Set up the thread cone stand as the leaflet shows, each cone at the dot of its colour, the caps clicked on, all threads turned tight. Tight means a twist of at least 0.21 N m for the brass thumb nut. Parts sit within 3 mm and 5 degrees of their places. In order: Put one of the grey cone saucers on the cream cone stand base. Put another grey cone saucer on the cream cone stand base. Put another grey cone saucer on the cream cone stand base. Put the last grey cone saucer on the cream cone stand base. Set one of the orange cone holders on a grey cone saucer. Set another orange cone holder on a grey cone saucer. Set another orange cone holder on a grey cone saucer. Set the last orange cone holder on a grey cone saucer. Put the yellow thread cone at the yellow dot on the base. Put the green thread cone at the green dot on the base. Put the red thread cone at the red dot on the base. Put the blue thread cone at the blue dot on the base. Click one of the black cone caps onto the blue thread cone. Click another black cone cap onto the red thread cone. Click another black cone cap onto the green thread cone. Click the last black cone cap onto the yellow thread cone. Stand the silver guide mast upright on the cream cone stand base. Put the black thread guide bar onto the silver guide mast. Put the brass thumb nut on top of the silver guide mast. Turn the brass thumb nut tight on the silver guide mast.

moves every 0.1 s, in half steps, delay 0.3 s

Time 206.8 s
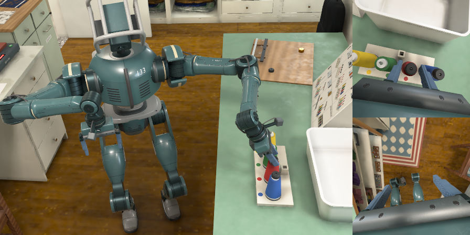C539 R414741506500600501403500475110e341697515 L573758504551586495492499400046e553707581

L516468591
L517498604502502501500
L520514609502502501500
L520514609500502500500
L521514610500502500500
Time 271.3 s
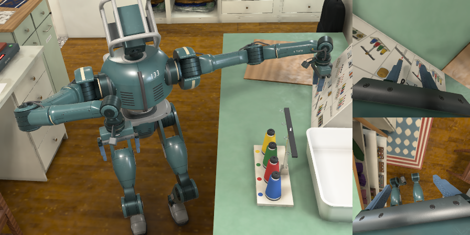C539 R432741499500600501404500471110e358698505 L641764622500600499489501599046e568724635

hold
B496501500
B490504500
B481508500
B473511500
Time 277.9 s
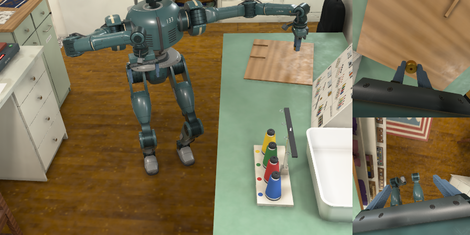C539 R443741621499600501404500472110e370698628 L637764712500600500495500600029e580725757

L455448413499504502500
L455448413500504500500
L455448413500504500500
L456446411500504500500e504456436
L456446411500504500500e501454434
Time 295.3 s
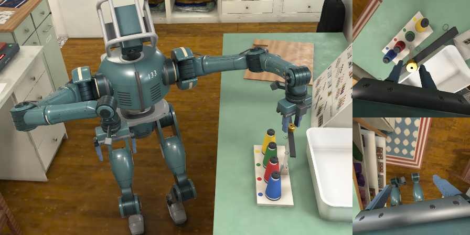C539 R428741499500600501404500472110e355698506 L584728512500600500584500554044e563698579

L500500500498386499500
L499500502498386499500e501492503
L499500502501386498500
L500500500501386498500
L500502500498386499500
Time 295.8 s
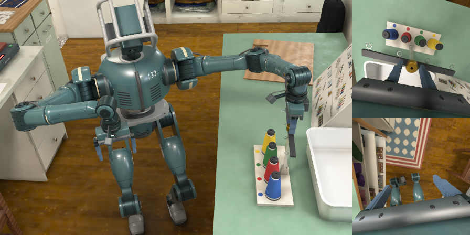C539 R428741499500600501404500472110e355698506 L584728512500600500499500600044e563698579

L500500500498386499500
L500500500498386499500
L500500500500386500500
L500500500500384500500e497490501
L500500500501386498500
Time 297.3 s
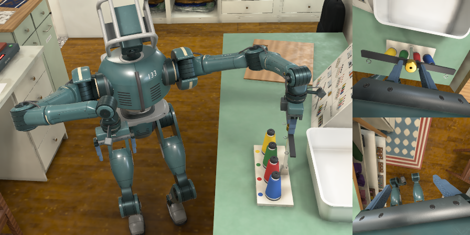C539 R428741499500600501404500472110e355698506 L584728512499600500497500400044e563696580

L500500500498386499500
L500500500498386499500
L500500500500386500500
L500500500500402500500
L500500500500446500500
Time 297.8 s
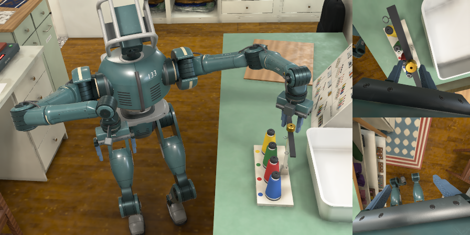C539 R428741499500600501404500472110e355698506 L584728512500600500584500446044e563695580

hold
L500500500500498500500
hold
hold
hold
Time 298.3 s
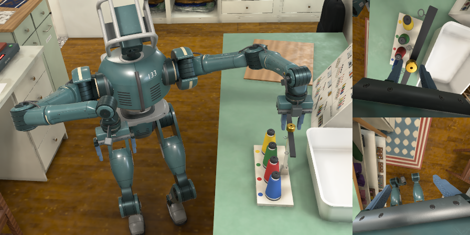C539 R428741499500600501404500472110e355698506 L584728512500600500600500499044e562695580

hold
hold
L500502500
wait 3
L500500500500500500460
L500500500500500500460
L500500500500500500460
L500500500500500500467
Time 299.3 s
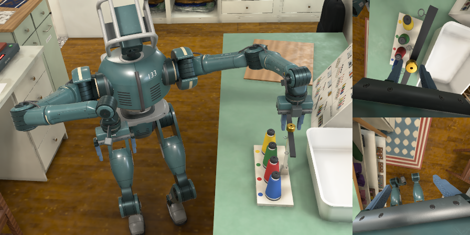C539 R428741499500600501404500472110e355698506 L584729512500600500600500499044e563695580

hold
hold
L500500500500518500500
L500500500500560500500e498492499
L500500500500596500500
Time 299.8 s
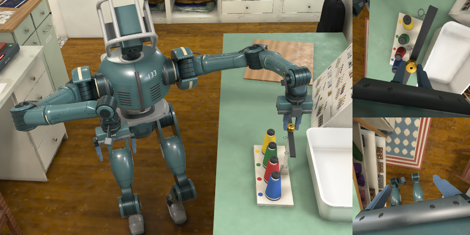C539 R428741499500600501404500472110e355698506 L584729512500600500600500499029e563695580

L500500500502612501500
L500500500502614501500
L500500500502614501500
L499500502502616501500
L499498502502616501500
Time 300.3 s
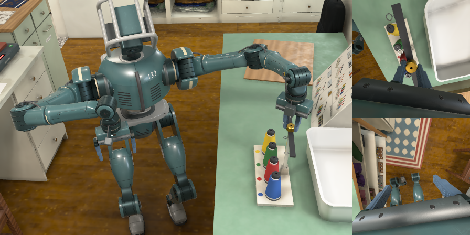C539 R428741499500600501404500472110e355698506 L584729512500600500577500436029e562695580

L499498502502614501500
L500498500502614501500
L500498500502614501500
L500498500502614501500e498496499
L499498502502614501500
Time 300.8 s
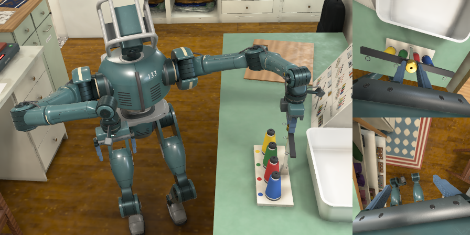C539 R428741499499600501404500472110e355698506 L584729512500600499484499401029e563696580

L499498502502616501500
L499498502502616501500
L500498500502614501500
L500498500502614501500
L500498500500616500500
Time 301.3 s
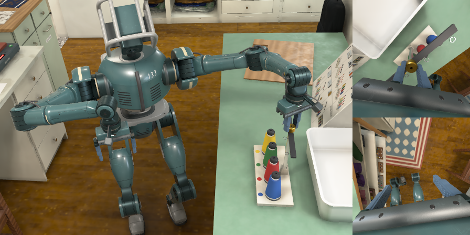C539 R428741499499600501404500472110e355697506 L584729512499600500407499463029e563697580

L499498502500614500500e499496502
L499498502500614500500
L500498500501614498500
L500498500503616499500
L500498500502614501500
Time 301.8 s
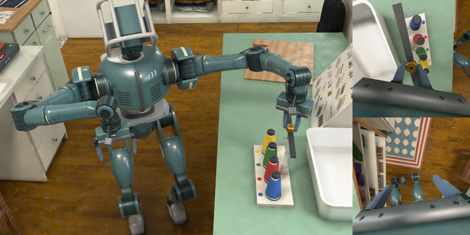C539 R428741499499600501404500472110e355698506 L584729512499600500421500561029e563697580

L500498500500614500500
L500498500500612500500
L500498500500614500500
L500498500502614501500e498496499
L500498500500616500500
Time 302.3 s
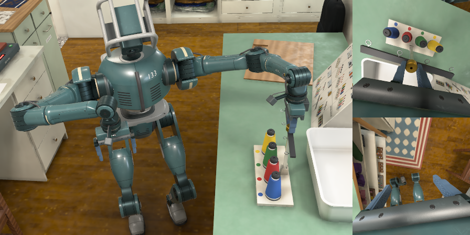C539 R428741499500600501404500472110e355698506 L584729512500600500512500599029e563698580

L500498500500598500500
L500498500500556500500
hold
hold
hold
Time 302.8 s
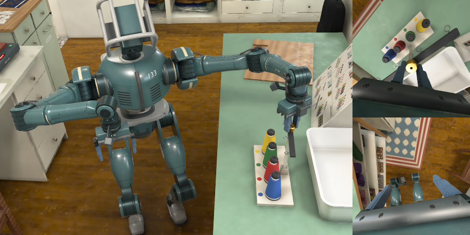C539 R428741499499600501404500472110e355697506 L584729512500600500587501549029e563698580

hold
hold
L500496500
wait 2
L498496499500500500515
hold
L499498502
hold
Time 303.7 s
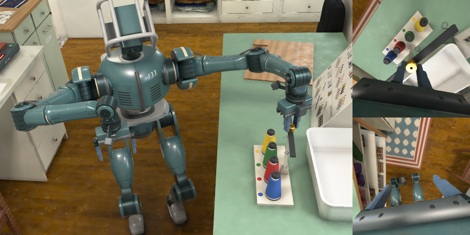C539 R428741499499600501404500472110e355697506 L584729512500600500588501547029e563698579

L502502501501498498500
L500500500501464498500
L498500499500420500500
L500500500500394500500
L500502500500386500500
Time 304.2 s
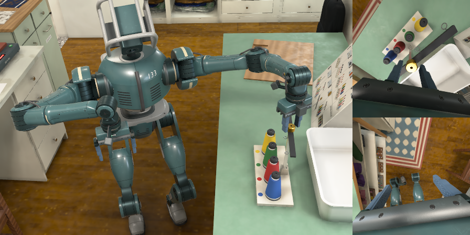C539 R428741499500600501404500472110e355697506 L584728512500600500587500549044e563698579

L500500500498384499500e499492502
L500500500498386499500
L500500500499386497500
L500500500500386500500
L500500500500386500500
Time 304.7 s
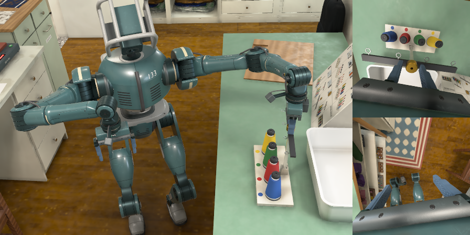C539 R428741499499600501404500472110e355698506 L584728512500600500509500600044e563698579

L500500500500384500500
L500500500499386497500
L502500501499386497500e500494506
L502500501498384499500
L500500500500386500500
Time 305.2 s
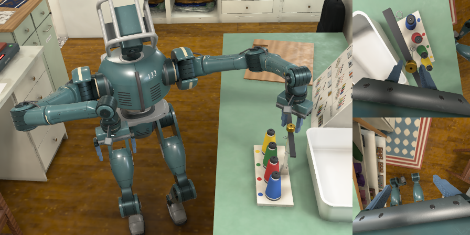C539 R428741499500600501404500472110e355698506 L584728512500600500419500559044e563697579

L500500500500386500500
L500500500500386500500
L499500502499386497500
L500500500499386497500
L500500500500386500500e497492501
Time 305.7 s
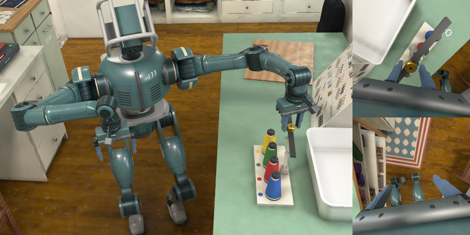C539 R428741499500600501404500472110e355698506 L584728512500600500408500461044e563697580

L500500500500384500500
L500498500498386499500
L500500500499386497500
L500500500500386500500
L500500500500386500500
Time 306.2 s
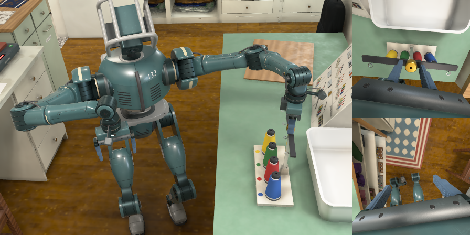C539 R428741499500600501404500472110e355698506 L584728512500600500486500401044e563696580

L500500500500386500500
L500500500501386498500e497494503
L500500500501384498500
L500500500498388499500
L500500500498422499500
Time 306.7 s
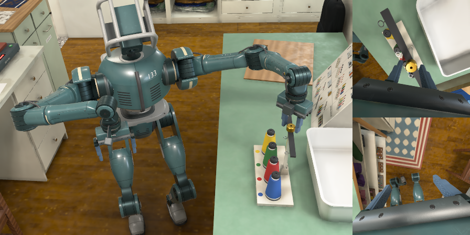C539 R428741499500600501404500472110e355698506 L584728512500600500578500437044e563696580

L500500500500468500500
hold
hold
L500500500500500500500
hold
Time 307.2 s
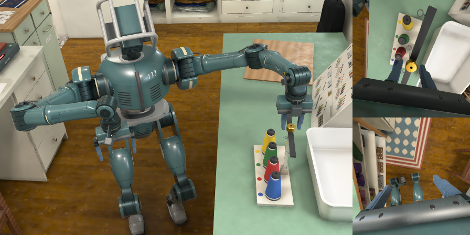C539 R428741499500600501404500472110e355698506 L584728512500600500600500498044e562695580

L500500500500500500460
L500500500500500500460
L500500500500500500460
L500500500500500500466
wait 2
L500500500500518500500
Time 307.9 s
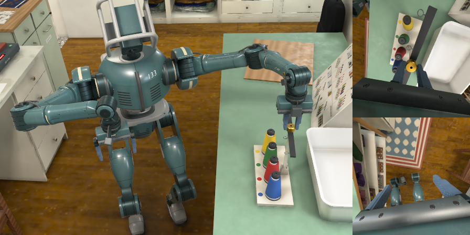C539 R428741499500600501404500472110e355698506 L584728512500600500600500498029e562695580

L500500500500560500500
L500500500500596500500
L500500500502612501500e498498499
L500500500502614501500
L500500500501616503500
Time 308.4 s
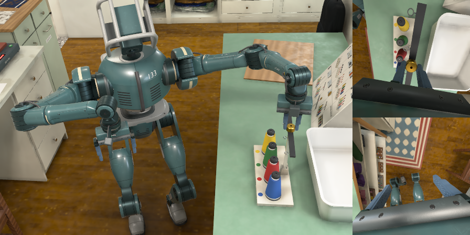C539 R428741499500600501404500472110e355698506 L584728512500600500596500471029e562695580

L500500500501614503500
L499500502502612501500
L499500502502614501500
L499500502502614501500
L500500500502614501500e499496497
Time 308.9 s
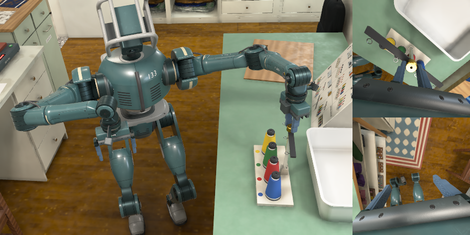C539 R428741499500600501404500472110e355698506 L584728512500600500524500403029e563695580

L500500500502614501500
L500500500502614501500
L499500502502614501500
L499500502502614501500
L500500500502614501500
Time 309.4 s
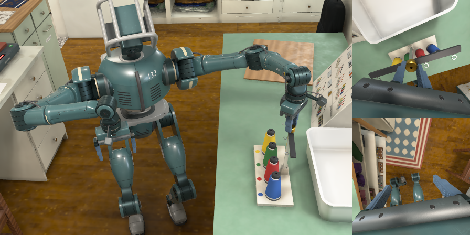C539 R428741499500600501404500472110e355697506 L584728512500600499429499429029e563696580

L500500500503614499500
L500500500503616499500
L502500501502614501500e497498501
L502500501500614500500
L500500500500616500500
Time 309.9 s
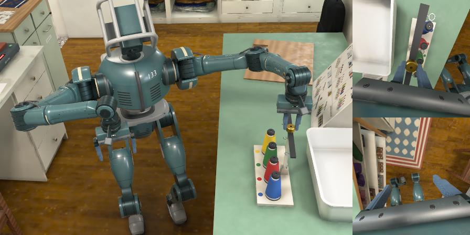C539 R428741499500600501404500472110e355698506 L584728512500600500403500524029e563697580

L500500500500614500500
L500500500502614501500
L500500500502616501500
L500500500500616500500
L500500500500614500500e499496502
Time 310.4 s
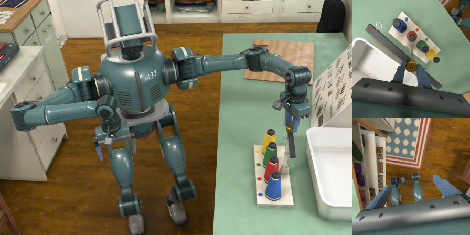C539 R428741499500600501404500472110e355698506 L584728512500600500471500596029e563698580

L500498500502614501500
L500498500502616501500
L500498500502598501500
L499498502500554500500
hold
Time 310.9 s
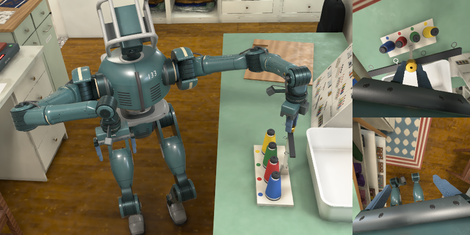C539 R428741499500600501404500472110e355698506 L584728512500600500568500574029e563698579

hold
hold
L500498500500500500515
hold
hold
hold
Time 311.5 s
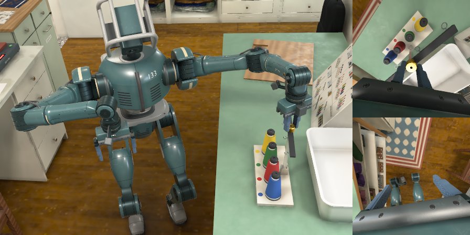C539 R428741499500600501404500472110e355698506 L584728512500600499589501547029e563698580

L500502500503482499500
L500502500501440498500
L500500500500404500500
L500500500498390499500
L500500500500388500500e498494499
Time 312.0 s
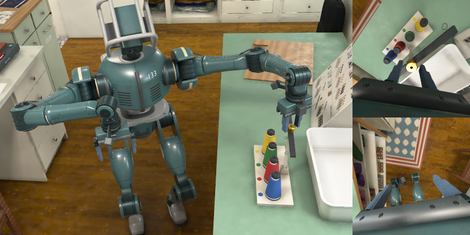C539 R428741499500600501404500472110e355698506 L584728512500600500586500550044e563698579

L500500500500386500500
L500500500498384499500
L500500500499386497500
L500500500500386500500
L500500500500386500500
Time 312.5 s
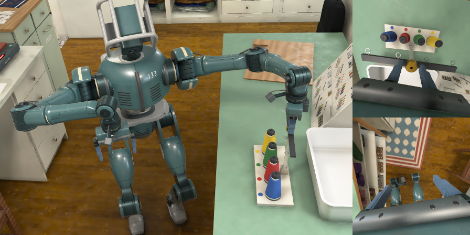C539 R428741499500600501404500472110e355698506 L584728512500600500509500600044e563697579

L500500500498386499500e501494504
L500500500499386497500
L500500500501384498500
L500500500500386500500
L500500500498386499500
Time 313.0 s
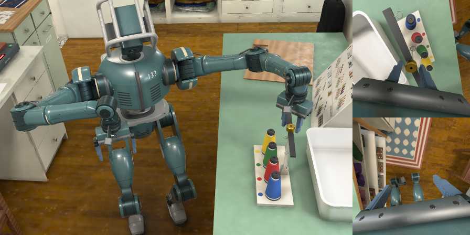C539 R428741499500600501404500472110e355698506 L584728512500600500419500559044e563697579

L499500502498384499500
L500500500500386500500e497492501
L500500500500386500500
L500500500501386498500
L500500500501384498500
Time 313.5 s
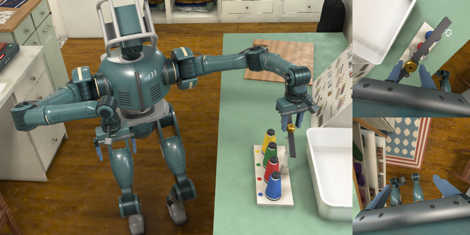C539 R428741499500600501404500472110e355698506 L584728512500600500408500461044e563697580

L500500500499384497500
L500500500498386499500
L500500500498388499500
L500500500500386500500
L500500500500386500500e497492501
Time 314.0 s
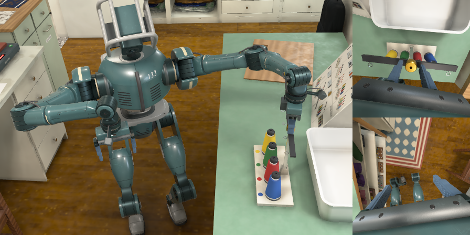C539 R428741499500600501404500472110e355698506 L584728512500600500487500401044e563696580

L500500500500384500500
L500500500501384498500
L500500500501386498500
L500500500498404499500
L500500500498446499500
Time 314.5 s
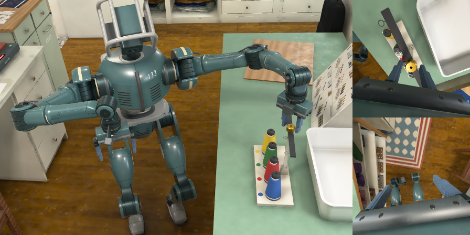C539 R428741499500600501404500472110e355698506 L584728512500600500578500438044e562695580

L500500500500482500500
L500500500
hold
hold
hold
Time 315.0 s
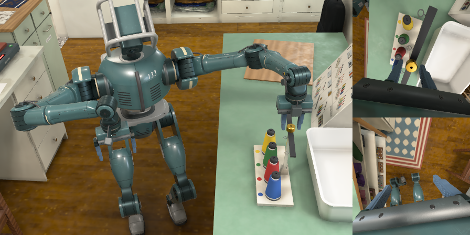C539 R428741499500600501404500472110e355698506 L584728512500600500600500499044e562695580

L500502500
hold
L502502501
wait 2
L500500500500500500460
L500500500500500500460
L500500500500500500460
